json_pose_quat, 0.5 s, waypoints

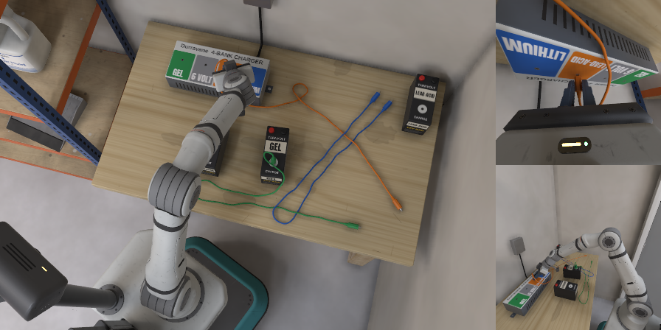R 675 263 105, 41 56 -71, -80 60 1, 14. Base. Camera 188 -281 1538, 19 21 -96, 61 -79 -6
{"arm": {"position": [0.675, 0.263, 0.105], "rotation": [0.336, -0.410, 0.830, 0.174], "gripper": 0.014}, "base": [0.000, 0.000, 0.000]}

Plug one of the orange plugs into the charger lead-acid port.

{"arm": {"position": [0.675, 0.263, 0.088], "rotation": [0.334, -0.413, 0.830, 0.170], "gripper": 0.000}, "base": [0.000, 0.000, -0.001]}
